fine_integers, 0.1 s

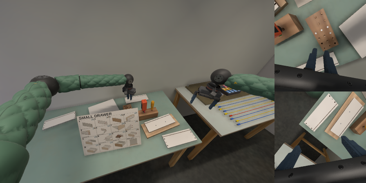R 604 -436 325, -5 14 -99, 34 93 11, 110. L 824 66 181, 0 0 -100, 43 90 0, 19. Base. Camera 151 -5 801, 78 0 -62, 0 -100 0
60387,-43629,32479,-5307,-30145,-1961,10973,82386,6571,18088,-6950,-30607,43,1890,0,0,0

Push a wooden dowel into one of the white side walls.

58485,-45318,36742,-3065,-30807,-1189,10973,83338,8092,13478,-9485,-29963,26,1890,-1,0,-1
